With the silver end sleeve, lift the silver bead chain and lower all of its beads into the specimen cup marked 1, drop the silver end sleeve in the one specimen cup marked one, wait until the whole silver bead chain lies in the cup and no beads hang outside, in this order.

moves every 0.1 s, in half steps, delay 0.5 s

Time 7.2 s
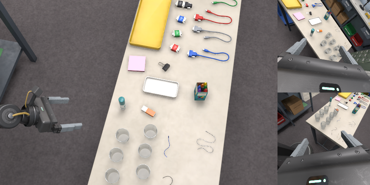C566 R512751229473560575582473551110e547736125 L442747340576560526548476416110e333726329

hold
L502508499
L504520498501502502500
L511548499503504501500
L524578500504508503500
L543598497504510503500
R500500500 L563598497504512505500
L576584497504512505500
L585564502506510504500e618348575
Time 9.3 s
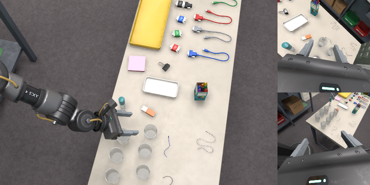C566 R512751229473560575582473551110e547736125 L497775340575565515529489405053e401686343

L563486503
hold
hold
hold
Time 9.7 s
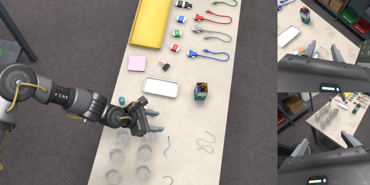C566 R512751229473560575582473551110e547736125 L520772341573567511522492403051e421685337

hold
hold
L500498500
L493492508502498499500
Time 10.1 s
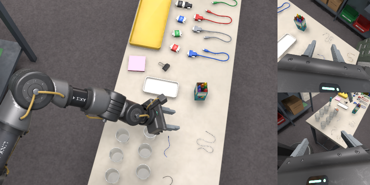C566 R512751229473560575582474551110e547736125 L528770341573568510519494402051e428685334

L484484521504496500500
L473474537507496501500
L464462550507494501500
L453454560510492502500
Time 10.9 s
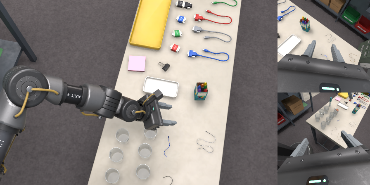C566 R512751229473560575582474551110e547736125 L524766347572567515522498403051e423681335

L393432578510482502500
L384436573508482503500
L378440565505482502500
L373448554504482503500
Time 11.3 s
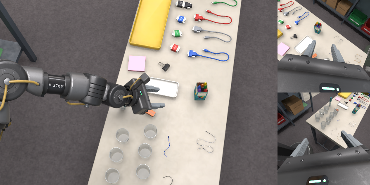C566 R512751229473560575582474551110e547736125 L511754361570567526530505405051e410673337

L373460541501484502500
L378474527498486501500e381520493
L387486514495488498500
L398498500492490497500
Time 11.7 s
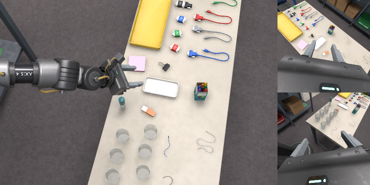C566 R512751229473560575582474551110e547736125 L492743374566566536539511409051e395669337

L412510487490494498500
L431520471490498498500
L450526460489504496500e427576495
L468528451489508496500e440586500
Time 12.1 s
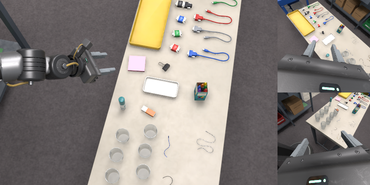C566 R512751229473560575582474551110e547736125 L466736382562566543549510414051e366671335

L484530443488512494500e457588503
L501528437491516495500e471584505
L514526431491518495500e484584508
L524520429494520496500e496580511
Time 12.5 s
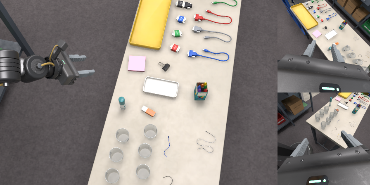C566 R512751229473560575582474551110e547736125 L451739377563567540551504414051e348682334

L532514427496522495500e510572511
L536510427497524495500e515566513
L536506432500524496500e523560516
L538500435500524496500e527550516
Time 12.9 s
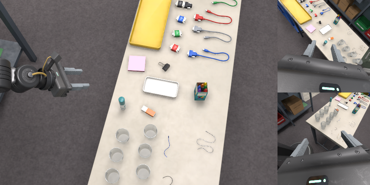C566 R512751229473560575582474551110e547737125 L450744366569567529542496409051e342699335

L536496441503522496500
L533496444503520496500
L529494453504518498500
L523494460504516498500e527518509
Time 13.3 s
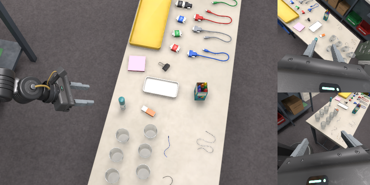C566 R512751229473560575582473551110e547736125 L456746352574565517528493404051e345712337

L518494469504512498500
L513496476502510499500
L508498485
hold
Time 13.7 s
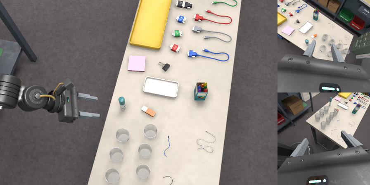C566 R512751229473560575582473551110e547736125 L463746341577563508515495401051e351720339

hold
hold
L512500501
L530502503
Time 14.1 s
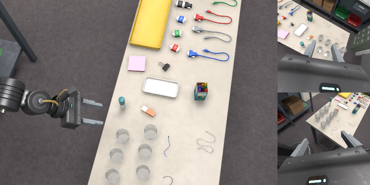C566 R512751229473560575582473551110e547736125 L466745337578562504508497400051e355722341

L563508507
L594512511501500502500e615536523
L612514511502500504500e626514522
L618514510503500505500e620496518
L617516508e615494509
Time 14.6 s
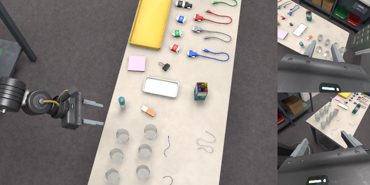C566 R512751229473560575582473551110e547736125 L467745337578562504508496400051e358725342

L615516509502500504500
L614518512502498504500
L614520512502498504500
L616522511502498504500
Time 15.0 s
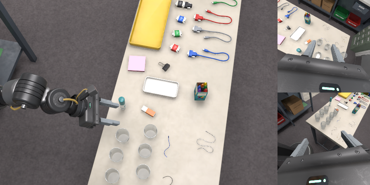C566 R512751229473560575582473551110e547736125 L484747339577564503507497400051e380729345

L616522511
L615524509502498504500
L613524510
L613524510502500504500
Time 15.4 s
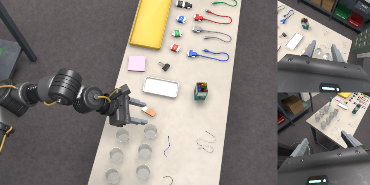C566 R512751229473560575582473551110e547736125 L507751340575566504507498400051e403730344

L613526510
L613528510504498503500
L611528509
L597524509501498502500
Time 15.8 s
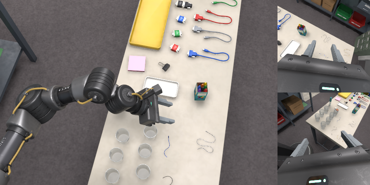C566 R512751229473560575582473551110e547736125 L529755342573568504507498400051e424729338

L579522507501498502500
L551514504
L529508504
L512502506
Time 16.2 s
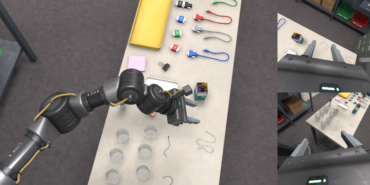C566 R512751229473560575582473551110e547736125 L551760343572570505507500400051e445723327

L503500505
hold
hold
hold
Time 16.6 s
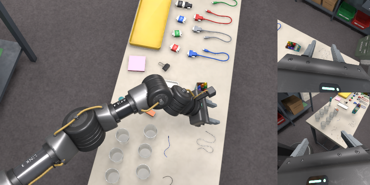C566 R512751228473560575582474551110e547736125 L565764344571571505507500400051e461715313

R500502500 L500502500
R500508500e500510500 L500510500e503506496
R500520500e500522500 L500522500e503518496
R500534500e500534500 L500536500e502532499
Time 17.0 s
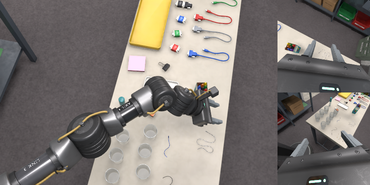C566 R512751229473560575582473551110e547736125 L566764344571570506508500400051e462714311

R500548500e499544498 L500546500e500542500
R500552500e498548496 L500552500e500548500
R500550500e499548498 L500550500e500546500
R500544500e500544500 L500544500e500544500
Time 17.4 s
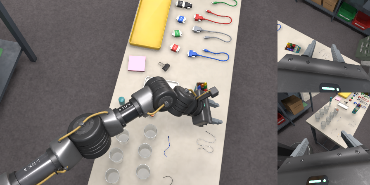C566 R512753229473560575582473551110e547738125 L566766344571570506508500400051e463716311

R500540500e501542502 L500538500e500540500
R500542500e500542500 L498542501e500542500
R500538500e501538502 L500538500e500540500
R500540500e500542500 L500542500e500542500
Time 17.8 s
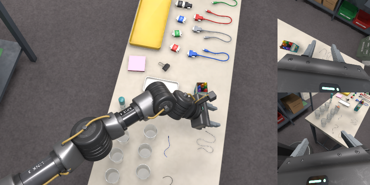C566 R512763229473560575582474551110e547747124 L566775344571570506508500400051e463724311

R498540501e501542502 L500540500e500542500
R497544499e500544500 L500542500e500544500
R500544500e500544500 L500544500e500544500
R500544500e500544500 L500544500e500544500
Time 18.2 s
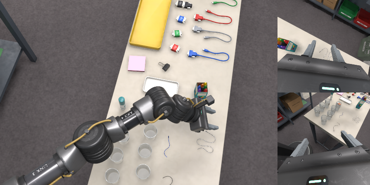C566 R512771229473560575582474551110e547755124 L566783345571570506508500400051e463732311

R500544500e500544500 L500544500e500544500
R500544500e500544500 L498544501e500546500
R500544500e500544500 L498544501e500544500
R500542500e500542500 L499542498e500544500
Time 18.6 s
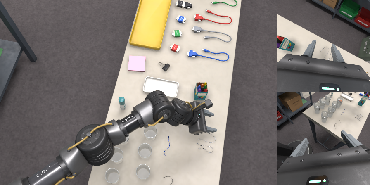C566 R512779229473560575582473551110e547764124 L566792345571570506508500400051e463741311

R500536500e501538502 L499536498e500538500
R499526498e504530503 L499526498e500532500
R499514498e504518503 L500514500e500520500
Le501508502
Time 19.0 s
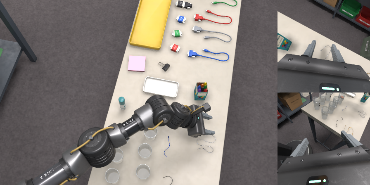C566 R512788229473560575582473551110e547772124 L566800345571570506508500400051e463749311

R500500500
hold
R498502501
hold
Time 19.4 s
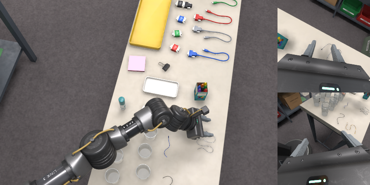C566 R512793229473560575582474551110e547778125 L566806345571570506508500400051e463756311

L500506500500500500461
L500512500
L500524500500502500500
L500536500
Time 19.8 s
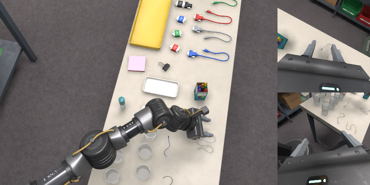C566 R512793229473560575582473551110e547778125 L566806344571570506508500400051e463756311

L502542499
L500540500501502502500
L500530500
L499518498
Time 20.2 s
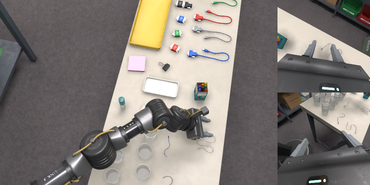C566 R512793229473560575582473551110e547778125 L566808345571570505508500400035e463756310

L500510500
Le497504504
hold
hold
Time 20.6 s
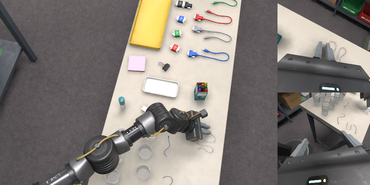C566 R512793229473560575582474551110e547778125 L566815344571571505506501400012e466759306

hold
L500504500500500500497
hold
hold
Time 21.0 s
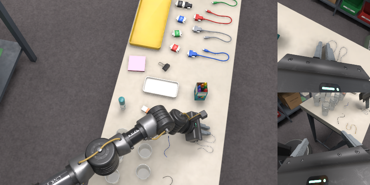C566 R512793229473560575582473551110e547778125 L566816344571571505506500400013e466760306

L501504502501500502497
hold
L500504500500500500497
hold
hold
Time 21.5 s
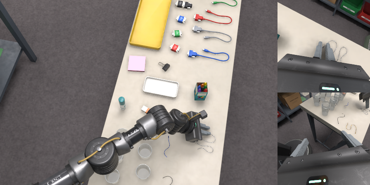C566 R512793229473560575582473551110e547778125 L566816344571570504506500400010e465760307

hold
hold
L500496500501500502507e494498510
L497484499e483494524
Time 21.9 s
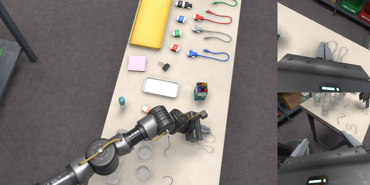C566 R512793228473560575582473551110e547778125 L566816344571570505506500400002e466760306

L495464494498500501500e465486543
L487442486498498501500e456484556
L474422473499498503500e443476567
L462406463500496504507e441474562
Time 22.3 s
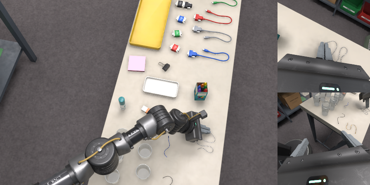C566 R512793229473560575582473551110e547778125 L566816344571571505506500400002e465760307

L453402454499494507500e452462547
L449400449497492508500e463452533
L453400452497492508500e476440518
L456400454497492508500
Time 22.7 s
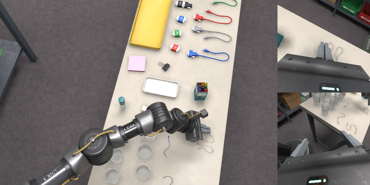C566 R512793229473560575582474551110e547778125 L564806342570571505507500400002e457757317

L468404466498492510500
L481404478498490510500e514412473
L492402488498490510500e518400458
L497402495498490510500e522394445
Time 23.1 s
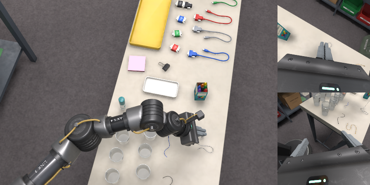C566 R512793229473560575582474551110e547778125 L556790334567574508512500401002e450752324

L496402497498492510500e520396435
L494398501499492507500e518394427
L483402506499490507500e511402426
L474400510499490507500e507412421
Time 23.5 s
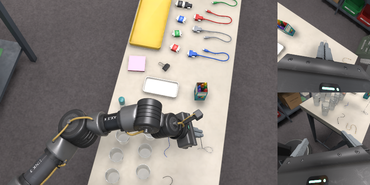C566 R512793229473560575582474551110e547778125 L550769328562578511518500402002e450733321

L460400513501492506500e498418435
L448398516e483426450
L433404521501496502500e457430480
L421414525e435430502
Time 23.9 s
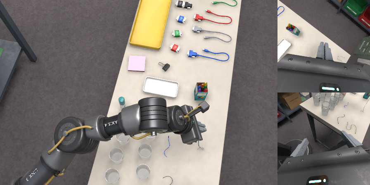C566 R512793229473560575582474551110e547779125 L549750329557581513524499403002e453713308

L409432528e409434528
L405450528e394444542
L406472527498500501500e396462547
L416486524e409478546
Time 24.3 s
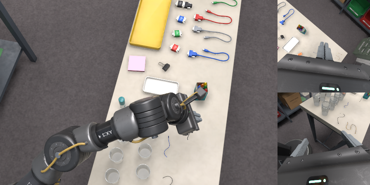C566 R512793229473560575582474551110e547778125 L539731331554582516528500404002e450698299

L430496520e422486537
L442498519e433488527
L455500513e450492517
L467500509
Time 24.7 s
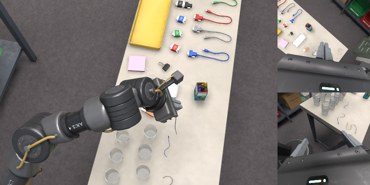C566 R512793229473560575582473551110e547778125 L522720337554583516528500404002e431688306

L480500505
L488500503
L496500502
hold
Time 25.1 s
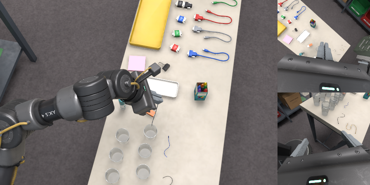C566 R512793229473560575582474551110e547778125 L510719341554583516528500404002e418686312

hold
hold
hold
hold
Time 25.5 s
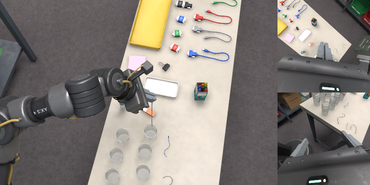C566 R512793229473560575582474551110e547778125 L507720342554583516528500404002e415686313

hold
hold
hold
hold
